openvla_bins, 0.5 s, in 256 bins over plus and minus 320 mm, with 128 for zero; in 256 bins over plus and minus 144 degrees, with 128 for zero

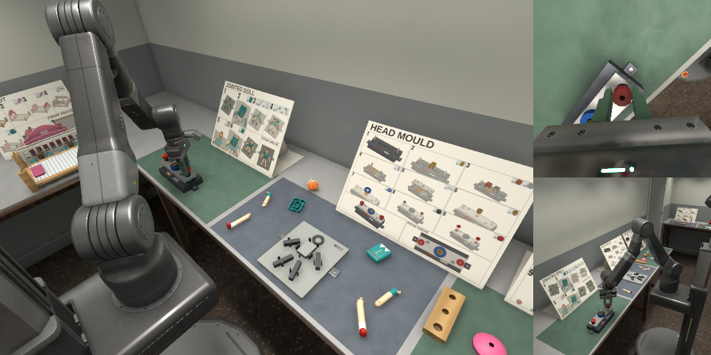R -304 -29 1095, 11 79 60, -4 61 -79, 28. Base. Camera 687, -11 -79 -60

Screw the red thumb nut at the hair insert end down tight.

128 128 128 133 167 158 100 128 128 128
